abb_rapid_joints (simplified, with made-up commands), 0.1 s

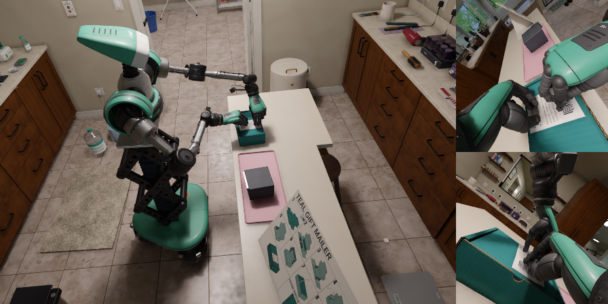R joints 53 33 -82 112 -22 -69 86, 518 8 958, 62 10 -78, 77 12 63, 0, tips 14 47 121, 25 47 125, 4 50 125, -11 42 57, -22 41 51. L joints 67 19 -58 64 82 -69 -42, 577 11 962, 1 0 -100, -24 97 0, 15, tips 15 -32 125, 24 -62 125, 6 -62 125, -10 -40 66, -21 -39 59. Torso joints 315. Base. Camera 449 -1315 2007, -2 73 -68, 100 -5 -8
T_ROB_R: MoveAbsJ [52.6,32.6,-82.5,112.1,-22.4,-68.9,86.2], v10, fine, tool0;
T_ROB_R: g_MoveTo 0.0;
T_ROB_R: Set_thumb [14.0,46.6,120.7];
T_ROB_R: Set_index [24.7,47.4,124.7];
T_ROB_R: Set_middle [4.1,50.4,125.0];
T_ROB_R: Set_ring [-10.5,42.4,56.9];
T_ROB_R: Set_little [-22.0,41.5,51.4];
T_ROB_L: MoveAbsJ [67.4,18.6,-58.5,64.5,81.6,-69.2,-42.1], v10, fine, tool0;
T_ROB_L: g_MoveTo 15.5;
T_ROB_L: Set_thumb [15.0,-31.6,124.7];
T_ROB_L: Set_index [24.0,-62.1,125.5];
T_ROB_L: Set_middle [6.4,-62.0,125.3];
T_ROB_L: Set_ring [-9.9,-40.4,65.8];
T_ROB_L: Set_little [-21.5,-39.2,59.4];
Set_torso [314.9];
Set_base [0.0,0.0,0.0];

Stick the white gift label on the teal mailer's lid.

T_ROB_R: MoveAbsJ [51.3,33.4,-83.0,113.9,-23.4,-70.1,86.3], v100, fine, tool0;
T_ROB_R: Set_thumb [15.1,45.9,121.6];
T_ROB_R: Set_index [23.6,45.9,124.8];
T_ROB_R: Set_middle [5.3,46.3,123.9];
T_ROB_R: Set_ring [-10.5,42.4,58.9];
T_ROB_R: Set_little [-21.0,40.5,53.4];
T_ROB_L: MoveAbsJ [66.7,18.0,-58.7,62.9,81.8,-68.6,-43.3], v80, fine, tool0;
T_ROB_L: g_MoveTo 11.5;
T_ROB_L: Set_thumb [16.1,-36.4,122.8];
T_ROB_L: Set_index [24.1,-62.0,125.5];
T_ROB_L: Set_middle [6.7,-63.5,126.5];
T_ROB_L: Set_ring [-10.0,-40.4,65.2];
T_ROB_L: Set_little [-21.0,-39.3,59.1];
Set_base [-0.1,0.0,0.0];
